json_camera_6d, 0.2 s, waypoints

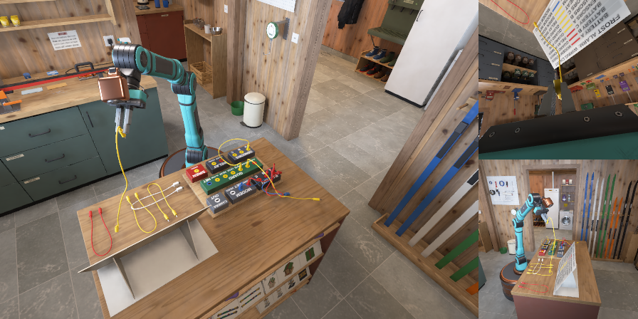R -360 -93 784, -9 99 -5, 100 9 -1, 12. Base. Camera 979, 4 -74 -67
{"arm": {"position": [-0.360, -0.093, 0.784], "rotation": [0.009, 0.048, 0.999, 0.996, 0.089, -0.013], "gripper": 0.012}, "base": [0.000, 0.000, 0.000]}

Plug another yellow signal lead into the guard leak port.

{"arm": {"position": [-0.283, -0.120, 0.800], "rotation": [-0.100, 0.122, 0.987, 0.994, -0.039, 0.105], "gripper": 0.000}, "base": [0.000, 0.000, 0.000]}
